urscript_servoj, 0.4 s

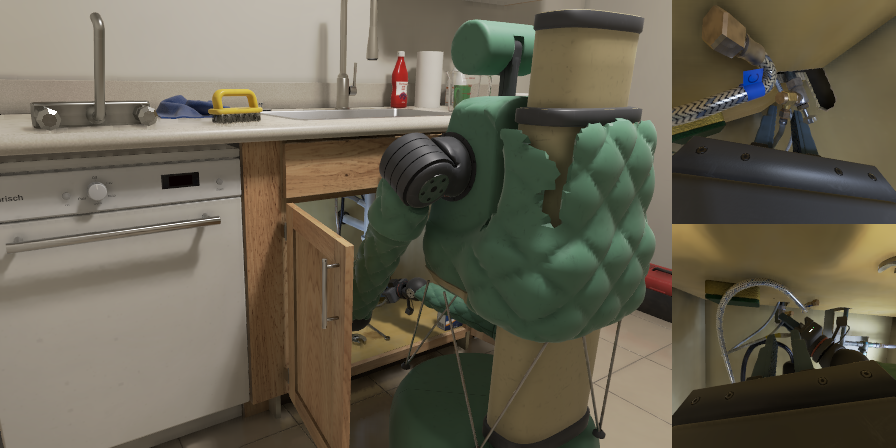R joints -7 5 -10 102 -3 -25 -10, 723 -169 93, 92 12 -38, -24 93 -27, 20. L joints 28 -1 -33 58 45 -25 -73, 925 -138 56, 64 -60 -48, 75 37 54, 21. Torso joints 282. Base. Camera -734 950 906, 82 -51 -28, -52 -85 1
servoj([-0.1278, 0.0914, -0.1720, 1.7733, -0.0465, -0.4449, -0.1762]) # right
rq_move(209) # right
servoj([0.4952, -0.0185, -0.5802, 1.0077, 0.7817, -0.4404, -1.2771]) # left
rq_move(205) # left
set_torso([0.282])
set_base([0.000, 0.000, 0.0000])

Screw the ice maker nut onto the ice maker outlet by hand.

servoj([-0.1274, 0.0904, -0.1717, 1.7709, -0.0478, -0.4441, -0.1764]) # right
servoj([0.3943, -0.1401, -0.3956, 1.0268, 0.3899, -0.2848, -1.1017]) # left
rq_move(238) # left
set_base([0.000, 0.000, 0.0009])
